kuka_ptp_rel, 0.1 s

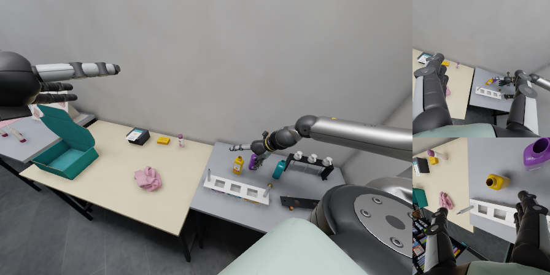R joints 85 102 -102 119 -40 -2 -122, 454 -464 1048, 52 21 -83, -57 -64 -52, 126, tips 0 -75 145, 23 74 147, 0 74 147, -23 74 147. L joints 94 45 -46 127 -65 -7 -126, 514 3 1493, 57 -75 -33, -68 -66 32, 126, tips 0 76 145, 23 -74 147, 0 -74 147, -23 -74 147. Torso joints 874. Base. Camera 126 -46 1608, 64 -39 -66, -52 -86 0

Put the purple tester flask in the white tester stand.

R: PTP_REL {A1 2.68, A2 -2.35, A3 -1.76, A4 -0.91, A5 -3.69, A6 -1.44, A7 1.67}
L: PTP_REL {A1 -0.08, A2 0.02, A3 -0.02, A4 0.08, A5 0.04, A6 -0.07, A7 -0.01}
